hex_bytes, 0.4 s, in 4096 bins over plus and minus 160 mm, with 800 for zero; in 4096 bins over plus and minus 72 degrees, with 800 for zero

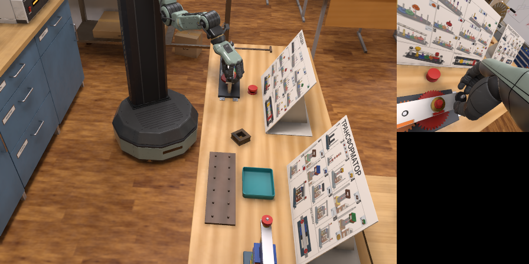R 161 952 1455, 0 100 0, 69 0 -72, 30, tips 21 33 148, 30 84 150, 8 82 149, -13 49 78. Base. Camera 1053, 1 66 75, 100 -2 0

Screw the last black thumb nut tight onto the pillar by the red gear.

7F77FD7F57FF7FF49DA427DD6ED83A80A85680B80D88F82C800801839800800800
